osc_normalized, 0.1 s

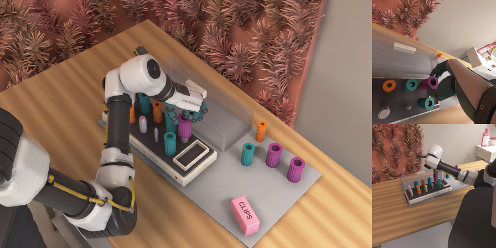R 425 -451 957, 0 0 -100, 33 -94 0, 29, tips 15 24 124, 24 68 125, 6 67 125, -10 43 56, -22 41 51. Base. Camera -393 -491 1875, 66 3 -75, 5 -100 1

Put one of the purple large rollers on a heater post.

[0.002, 0.000, -0.048, 0.000, 0.000, 0.000, 0.71, 0.000, 0.000, 0.000, 0.000, 0.000, 0.000, 0.000, 0.000, 0.000, 0.000, 0.000, 0.000, 0.000, 0.000, 0.000, 0.000, 0.000, 0.000]
